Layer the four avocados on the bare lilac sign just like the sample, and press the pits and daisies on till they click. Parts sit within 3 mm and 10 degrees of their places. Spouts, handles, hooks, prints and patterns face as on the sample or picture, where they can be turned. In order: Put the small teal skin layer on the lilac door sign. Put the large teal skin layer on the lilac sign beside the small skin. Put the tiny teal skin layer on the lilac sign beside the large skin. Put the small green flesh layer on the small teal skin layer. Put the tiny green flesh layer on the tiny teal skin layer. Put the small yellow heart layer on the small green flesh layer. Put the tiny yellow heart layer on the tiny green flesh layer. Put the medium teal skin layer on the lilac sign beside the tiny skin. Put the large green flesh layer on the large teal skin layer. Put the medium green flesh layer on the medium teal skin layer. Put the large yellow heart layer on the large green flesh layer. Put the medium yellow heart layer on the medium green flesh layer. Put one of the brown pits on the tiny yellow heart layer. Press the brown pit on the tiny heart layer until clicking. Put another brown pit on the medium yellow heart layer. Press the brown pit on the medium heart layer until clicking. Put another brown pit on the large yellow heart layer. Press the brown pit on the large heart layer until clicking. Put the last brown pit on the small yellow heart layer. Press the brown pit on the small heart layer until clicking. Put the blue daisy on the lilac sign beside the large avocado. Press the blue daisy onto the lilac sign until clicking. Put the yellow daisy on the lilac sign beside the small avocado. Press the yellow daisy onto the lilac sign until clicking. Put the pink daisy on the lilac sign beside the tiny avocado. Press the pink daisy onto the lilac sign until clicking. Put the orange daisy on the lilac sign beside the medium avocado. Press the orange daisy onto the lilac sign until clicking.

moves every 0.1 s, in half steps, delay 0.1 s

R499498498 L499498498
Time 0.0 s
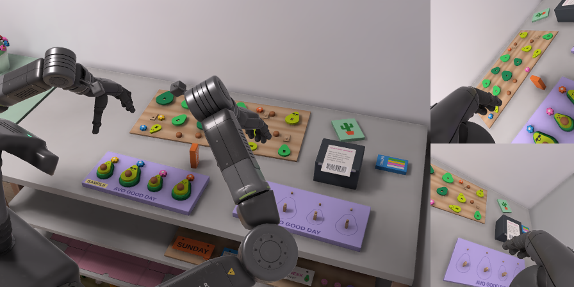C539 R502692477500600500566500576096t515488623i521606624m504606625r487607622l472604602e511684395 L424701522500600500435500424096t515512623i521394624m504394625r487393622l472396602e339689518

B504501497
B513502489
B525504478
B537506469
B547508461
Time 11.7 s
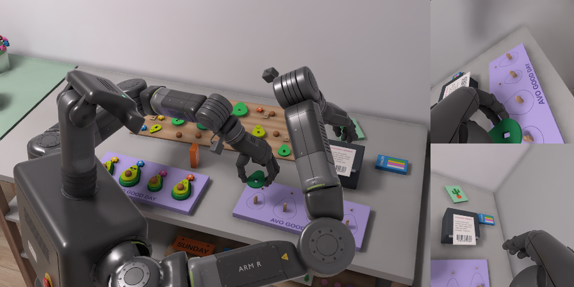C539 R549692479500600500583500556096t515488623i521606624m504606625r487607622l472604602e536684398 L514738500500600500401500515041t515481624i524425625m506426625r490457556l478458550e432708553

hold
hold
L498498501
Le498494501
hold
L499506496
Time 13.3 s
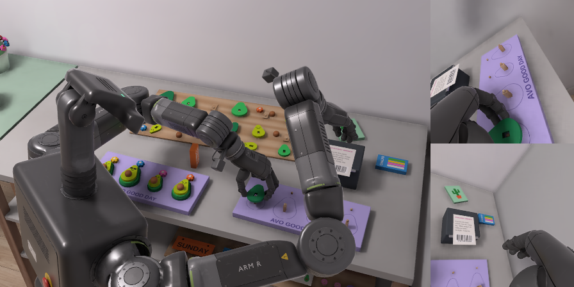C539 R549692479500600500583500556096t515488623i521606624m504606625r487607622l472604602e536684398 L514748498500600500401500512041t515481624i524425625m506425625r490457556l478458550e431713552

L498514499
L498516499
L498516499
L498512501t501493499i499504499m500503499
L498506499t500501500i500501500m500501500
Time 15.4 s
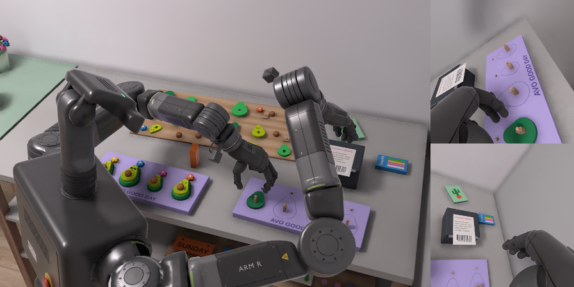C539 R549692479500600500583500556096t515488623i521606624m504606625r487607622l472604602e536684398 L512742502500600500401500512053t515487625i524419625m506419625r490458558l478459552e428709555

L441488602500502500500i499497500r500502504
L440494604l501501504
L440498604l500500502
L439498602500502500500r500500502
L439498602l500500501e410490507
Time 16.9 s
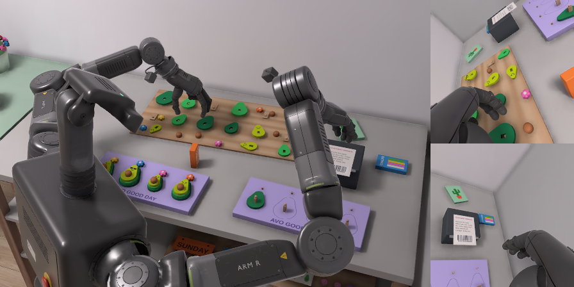C539 R549692479500600500583500556096t515488623i521606624m504606625r487607622l472604602e536684398 L468738581500600499401500516063t515492625i523414625m506414625r490460566l479461560e374705560

L441498602
L441498602e521494507
L443496599e534492509
L444502597502502501500e546494510
L448510589
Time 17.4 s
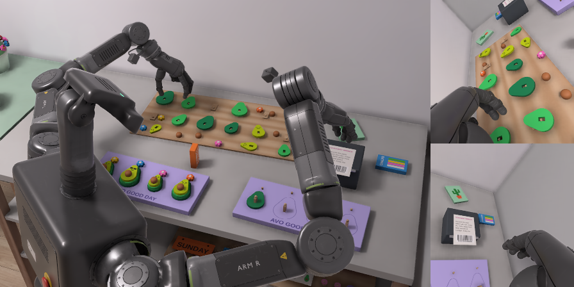C539 R549692479500600500583500556096t515488623i521606624m504606625r487607622l472604602e536684398 L454738607500600500401500517063t515492625i523414625m506414625r490460566l479461560e377704561

L459528568
L471538545
L484538523
L494528508500500500500
L499514498
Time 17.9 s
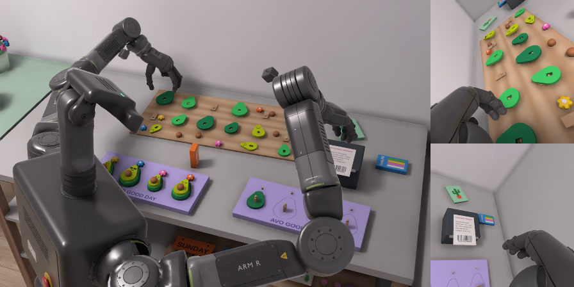C539 R549692479500600500583500556096t515488623i521606624m504606625r487607622l472604602e536684398 L445746624500600500402500518063t515492625i523414625m506414625r490460566l479461560e388704562

hold
hold
hold
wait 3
L501496496
hold
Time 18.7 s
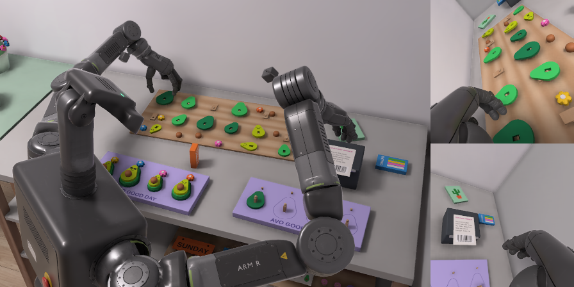C539 R549692479500600500583500556096t515488623i521606624m504606625r487607622l472604602e536684398 L445748624500600500402500518063t515492625i523414625m506414625r490460566l479461560e389705562

hold
hold
L499510496
L499522496
L499526496
L499520496
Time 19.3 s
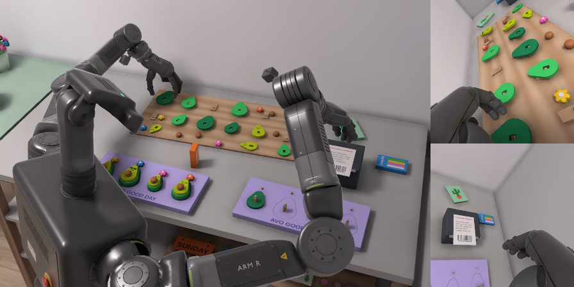C539 R549692479500600500583500556096t515488623i521606624m504606625r487607622l472604602e536684398 L445751624500600500402500518063t515492625i523414625m506414625r490460566l479461560e389706562

L499516496
L499514496
hold
hold
L501496498
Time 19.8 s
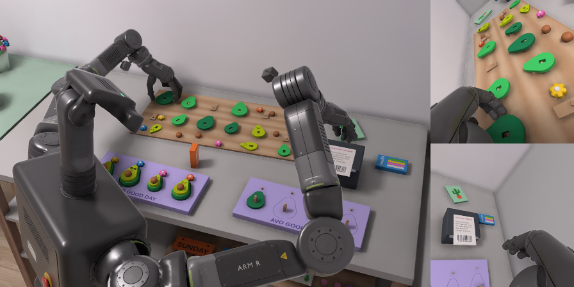C539 R549692479500600500583500556096t515488623i521606624m504606625r487607622l472604602e536684398 L445755623500600500402500518063t515492625i523414625m506414625r490460566l479461560e388708562

Lt500495500i500505500m500505500
hold
Li500505500m500505500
Lt500496500i500505500m500505500
Lt500501500i500499500m500505500
Lt500497500i500501500m500501500
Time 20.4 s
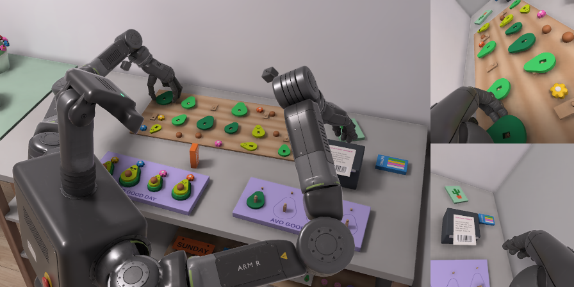C539 R549692479500600500583500556096t515488623i521606624m504606625r487607622l472604602e536684398 L445755624500600500402500518055t515489625i524419625m506419626r490460566l479461560e389708562

Lt500491499i500504500m500503499r500500498l500500498
Lt500485498i500507499m500505498r500500497l501500497
Lt500485498m500507498
Lt501485498i499509499m500509498r500500497l501499497
Lr500500497
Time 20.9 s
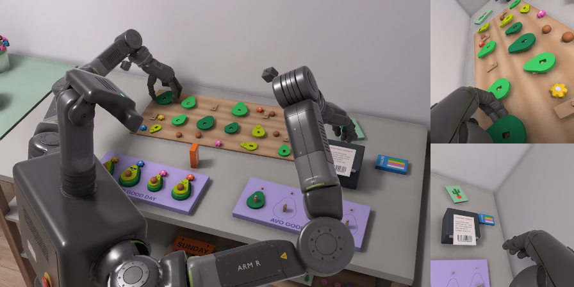C539 R549692479500600500583500556096t515488623i521606624m504606625r487607622l472604602e536684398 L445755624500600500402500518053t515487624i524419625m506419625r490460563l479461557e389708562

Ll500500498
Lr500500497l500500498
L499494496
L499478496m500508499r500499497l500499498
L500456494
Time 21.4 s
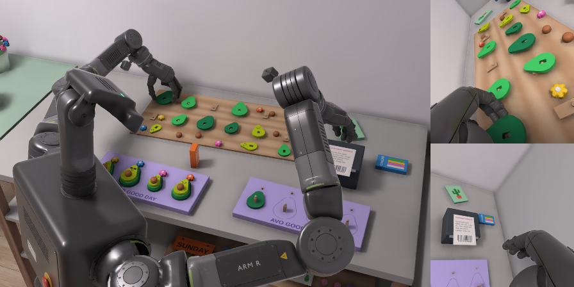C539 R549692479500600500583500556096t515488623i521606624m504606625r487607622l472604602e536684398 L445755623500600500402500518053t515488624i524420625m506420625r490460559l479460554e389708562

L508430483
L520416467500498500500i499508499r499499499l500499498
L540428441e464480498
L554452418
L564478403r500499499
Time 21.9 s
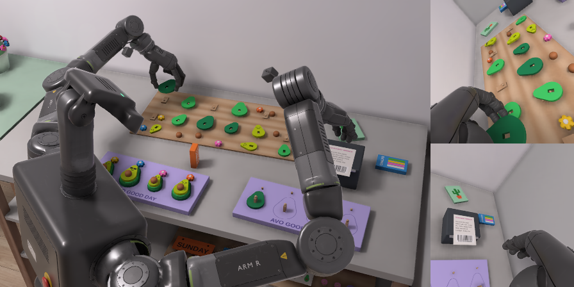C539 R549692479500600500583500556096t515488623i521606624m504606625r487607622l472604602e536684398 L450739615500600500401500517053t515488624i523420625m506420625r490458557l478459551e384704562

L567490400500498500500
L569498399
L569496399
L567496400
L567496400e518500503
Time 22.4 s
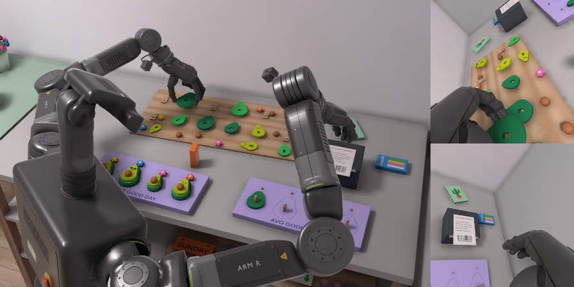C539 R549692479500600500583500556096t515488623i521606624m504606625r487607622l472604602e536684398 L467737591500600500401500516053t515488624i523420625m506420625r490458556l478458551e378705561

L567498400500498500500e526498505
L568496402
L567498400
L568496402
L567498400
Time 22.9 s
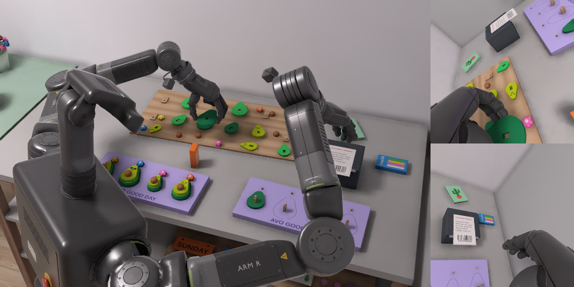C539 R549692479500600500583500556096t515488623i521606624m504606625r487607622l472604602e536684398 L484737566500600500401499515053t515488624i523420625m506420625r490458556l478458551e385705562

L567496400499498498500
L567498400e570500499
L567498400e580496496
L567496400
L567498400500498500500
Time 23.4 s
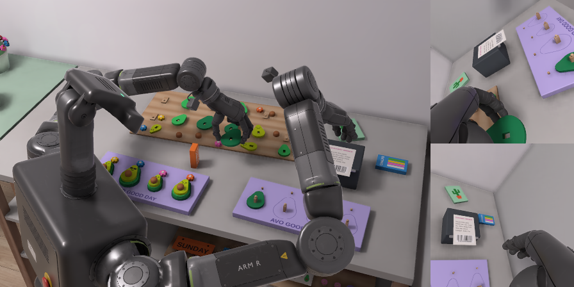C539 R549692479500600500583500556096t515488623i521606624m504606625r487607622l472604602e536684398 L501737541500600500401500514053t515488624i523420625m506420625r490458556l478458551e401706562

L568496402
L566498402
L565498401
L566498402e593492461
L565496405499498498500
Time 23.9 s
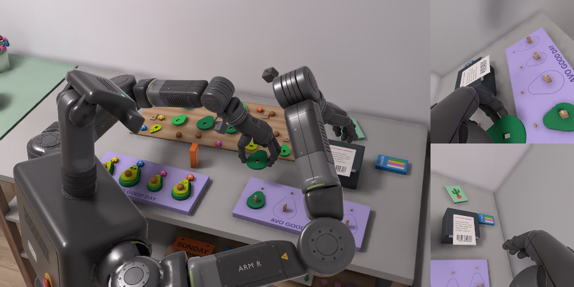C539 R549692479500600500583500556096t515488623i521606624m504606625r487607622l472604602e536684398 L518738516500600500401500513053t515488624i523420625m506420625r490458556l478458551e424707556

L560496412
L549500424
L541498439
L527498457
L517496472
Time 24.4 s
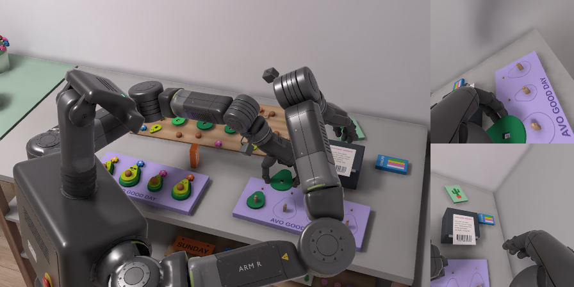C539 R549692479500600500583500556096t515488623i521606624m504606625r487607622l472604602e536684398 L532737497500600500401500512053t515488624i523420625m506420625r490458556l478458551e443706546

L507496488
hold
L498498501500498500500
hold
hold
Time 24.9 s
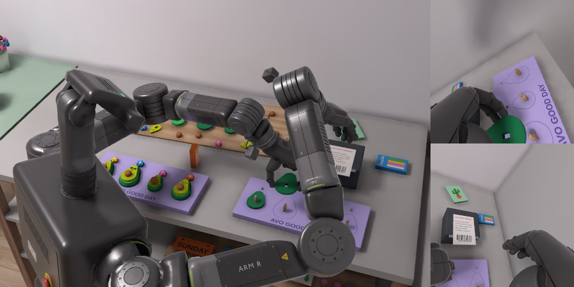C539 R549692479500600500583500556096t515488623i521606624m504606625r487607622l472604602e536684398 L534737494500600500401500512053t515488624i523420625m506420625r490458556l478458551e447706543

hold
hold
hold
L496498501
L497498503
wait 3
L497510490
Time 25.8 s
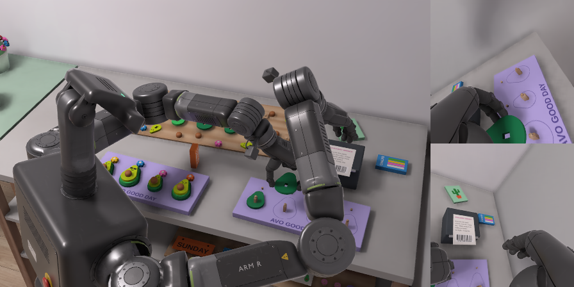C539 R549692479500600500583500556096t515488623i521606624m504606625r487607622l472604602e536684398 L533737495500600500401500512053t515488624i523420625m506420625r490458556l478458551e446706543

L497524480
L495534474
L496534478e507514494
L496530485
L498522492
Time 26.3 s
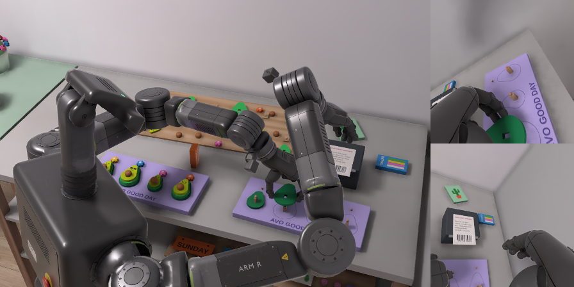C539 R549692479500600500583500556096t515488623i521606624m504606625r487607622l472604602e536684398 L533745490500600500401500512053t515488624i523420625m506420625r490458556l478458551e447709542

L497516497
L498512499
L498510501
L498510501
L498512501
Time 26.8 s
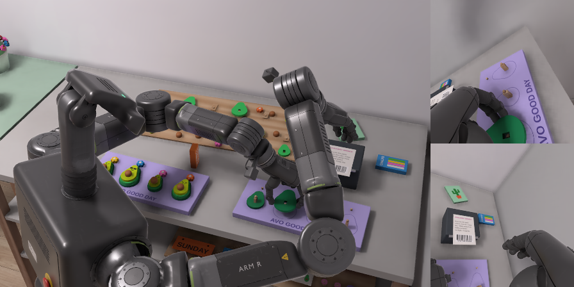C539 R549692479500600500583500556096t515488623i521606624m504606625r487607622l472604602e536684398 L533749490500600500401500512053t515488624i523420625m506420625r490458556l478458551e447711542

L498514501t502484498r500499499
L498516501
L498516501t501488500i500505500m500506499
Lt500496500i500502500m500502500r500501500
L498502499t499500500i500499500m500499500
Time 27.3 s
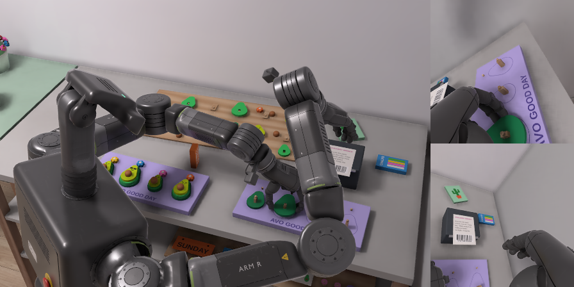C539 R549692479500600500583500556096t515488623i521606624m504606625r487607622l472604602e536684398 L533753490500600500401500512053t516488624i524420625m506420625r490457556l478458551e447713542

Lt499501500i500499500m500498500
Lt499501500i500498500m500498500
Lt500502500i500498500m500498500
L498498501t500503500i500497500m500496500
Lm500496500
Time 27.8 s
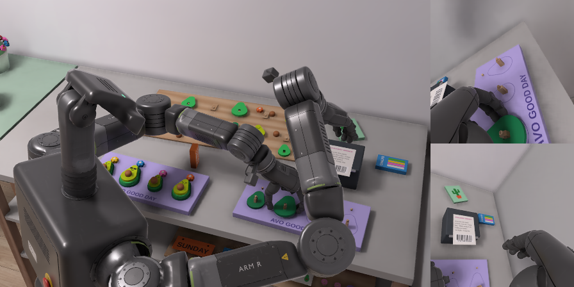C539 R549692479500600500583500556096t515488623i521606624m504606625r487607622l472604602e536684398 L533753490500600500401500512058t515491624i524417625m506418625r490458556l478458551e447714542

hold
Lm500499500
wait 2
L496480501
L494460508
L487438529t500499500i500499500r500500503l500501501
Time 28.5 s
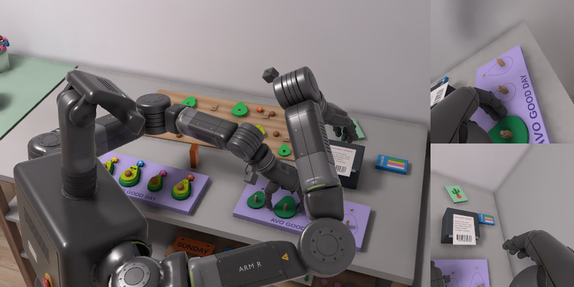C539 R549692479500600500583500556096t515488623i521606624m504606625r487607622l472604602e536684398 L533751490500600500401500512063t515493624i524416625m506415625r490458556l478458551e447713542

L478434554500504500500t500497500i500503500m500503500r500502510l501502509
L467450582500506500500t500495500i500505500m500505500l501502509e447472542
L460474601500508500500t500495500i500505500m500505500
L456490610500508500500t500495500i500505500m500505500
L456498610500508500500t500496500
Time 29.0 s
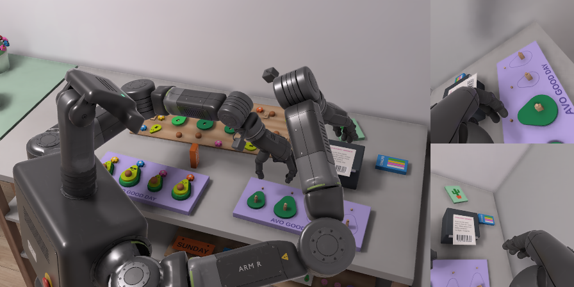C539 R549692479500600500583500556096t515488623i521606624m504606625r487607622l472604602e536684398 L526740508500600500401500516053t515488624i524420625m506420625r490460566l479461560e437707550

L456498610500508500500t500496500
L456498608500508500500t500496500i500502500m500502500l500500499
L456498608500508500500t500499500i500501500m500501500l500501500
L458498608500508500500i500499500l500501500e445498518
L458498608501508502500t499500500i500499500l500500501e454492515
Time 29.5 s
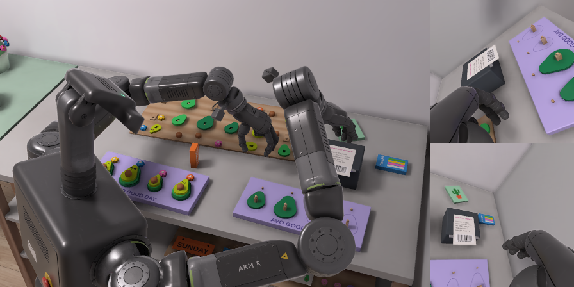C539 R549692479500600500583500556096t515488623i521606624m504606625r487607622l472604602e536684398 L516740536500600500403501523045t515484625i524423625m506423625r490460566l479461560e419709558

L458498608501508502500l500499500
L456498608500508500500
L458498608500508500500
L458502603502508499500
L462508594502508499500
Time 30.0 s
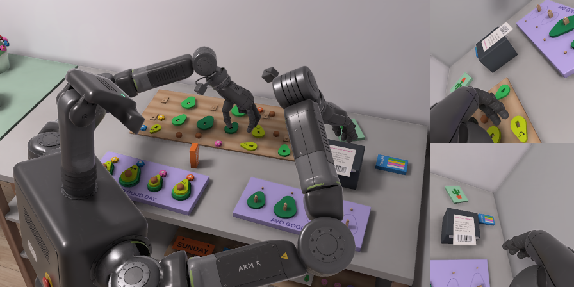C539 R549692479500600500583500556096t515488623i521606624m504606625r487607622l472604602e536684398 L505740564500600499404500529046t515484625i524423625m506423625r490460566l478461560e409708561

L469518575
L478528554500504500500
L487530529
L494526510
L500512500
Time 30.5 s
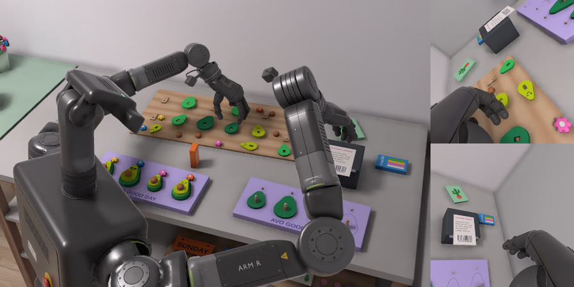C539 R549692479500600500583500556096t515488623i521606624m504606625r487607622l472604602e536684398 L500746579500600499406501533046t515484625i524423625m506423625r490460566l478461560e408710561

hold
hold
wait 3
L501498496
hold
L501496496
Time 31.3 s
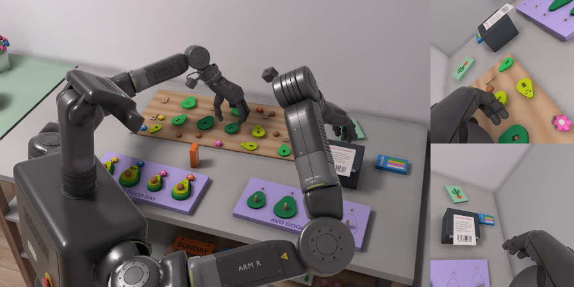C539 R549692479500600500583500556096t515488623i521606624m504606625r487607622l472604602e536684398 L500748579500600500406500533046t515484625i524423625m506423625r490460566l478461560e408711561

L499496496
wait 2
L499510498e502498499
L499522498
L499526498
L499522496
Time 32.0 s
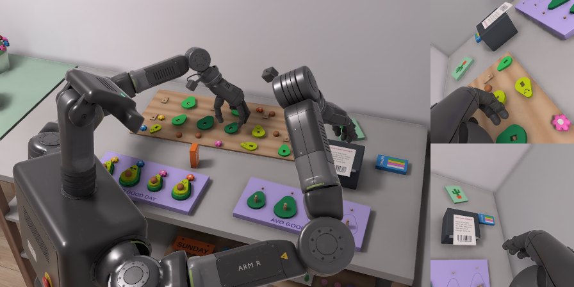C539 R549692479500600500583500556096t515488623i521606624m504606625r487607622l472604602e536684398 L500750579500600500406500533046t515484625i524423625m506423625r490460566l478461560e407711561

L499518496
L499516496
L499508498
hold
hold
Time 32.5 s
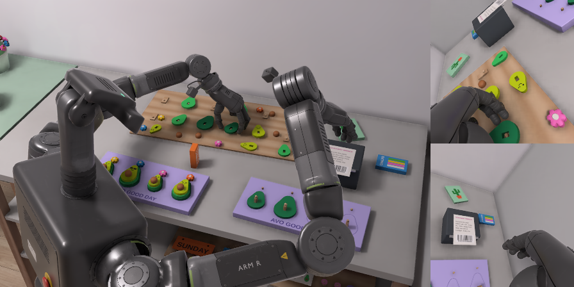C539 R549692479500600500583500556096t515488623i521606624m504606625r487607622l472604602e536684398 L500755579500600500406500533046t515484625i524423625m506423625r490460566l478461560e407713560

Lt500497500i500503500m500503500
Lt500495500i500505500m500505500
Lt500495500i500505500m500505500
Lt500495500i500505500m500505500
Lt501500500i500505500m500501500
Lt500497499i500501499m500502499
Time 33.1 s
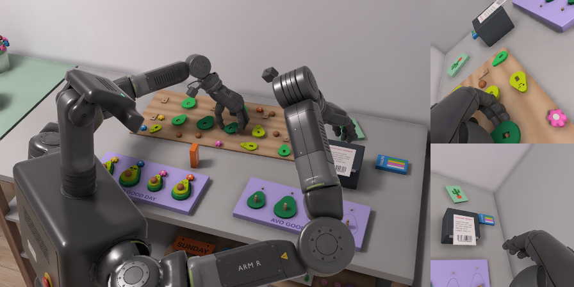C539 R549692479500600500583500556096t515488623i521606624m504606625r487607622l472604602e536684398 L500755579500600500406500533037t515480625i524428626m506428626r490460566l478461560e407713560

Lt501491498i499503499m500504498r500500499l500500498
Lt501485497i499505499m500506498r500500497
Lt501485497i499506499m500507498l501500497
Li499507499r500500497
Lr500500497l501499498
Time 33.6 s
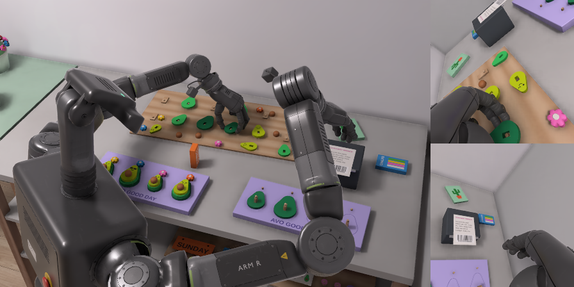C539 R549692479500600500583500556096t515488623i521606624m504606625r487607622l472604602e536684398 L500755579500600500406500533035t515478624i524428625m506428625r490460563l479461557e407713560

Lr500500497l501500498
Lt500486497r500500497l500500498
hold
R497494490 L499488498m500507498r500499497l500500498
R495484476e498478480 L499470498
R492470458e496460455 L505442488l500499498
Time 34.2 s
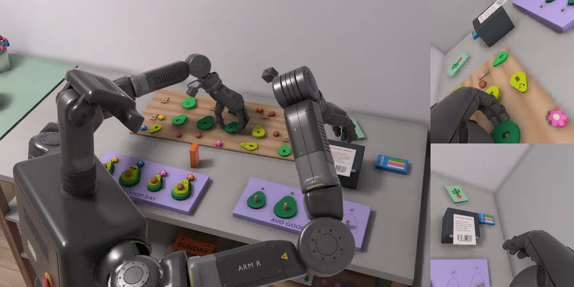C539 R549692479500600500583500556096t515488623i521606624m504606625r487607622l472604602e536684398 L500754579500600499406500533035t515478624i524428625m506428625r490460558l479460553e407713560

R490456441e493454446 L511418474501498502500
R487452433e493462444 L525416449r499499499l500499499
R489458439e490466449 L539440425502496499500e518484497
R493468452e491472461 L550466405500496500500e530488496
R493476469 L554486397500496500500r500499499l500499499e540492493
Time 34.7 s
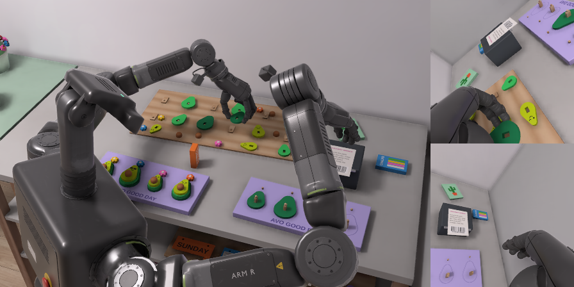C539 R546682465500600500583500555096t515488623i521606624m504606625r487607622l472604602e534674385 L506738568500600500405500531035t515478624i524428625m506428625r490459557l478459552e410707561

R495486481 L558494394500496500500
R497492490 L556500395500496500500
L555498393500496500500
L556498395500496500500
L557496393499496498500e564492476
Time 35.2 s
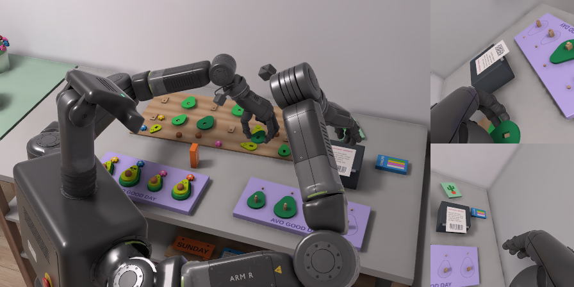C539 R546680462500600500583500556096t515488623i521606624m504606625r487607622l472604602e533672381 L520737541499600500404499528035t515478624i524428625m506428625r490458556l478458551e421706558

L556496395499496498500
L554496396499496498500
L556498395500496500500
L556498395500496500500
L556498395500494500500
